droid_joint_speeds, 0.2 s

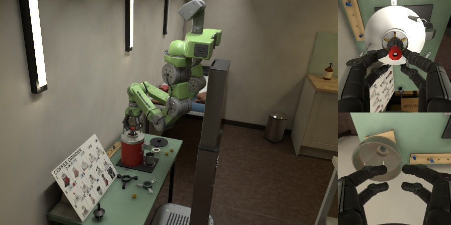R joints 12 -18 33 89 148 110 43, 473 -270 920, 26 0 -97, 0 100 0, 24, tips 18 -20 130, 18 20 131, -18 20 131, -18 -20 131. L joints -35 -13 40 87 98 165 133, 385 22 980, 1 13 -99, -100 6 0, 26, tips 19 21 147, 18 -21 147, -18 -21 147, -18 21 147. Torso joints 846. Base. Camera -216 1537 1811, 21 -89 -40, -96 -26 7

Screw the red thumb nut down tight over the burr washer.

[0.00, 0.00, 0.00, 0.00, 0.00, 0.00, 0.00, 0.81, 0.000, 0.000, 0.000, 0.000, 0.000, 0.000, 0.000, 0.000, 0.000, 0.000, 0.000, 0.000, 0.02, -0.16, 0.38, -0.33, 0.13, -0.06, 0.91, 0.81, 0.000, 0.000, 0.000, 0.000, 0.005, 0.001, 0.000, 0.006, 0.001, 0.000, -0.005, 0.003, 0.000, 0.000, 0.000, 0.00]
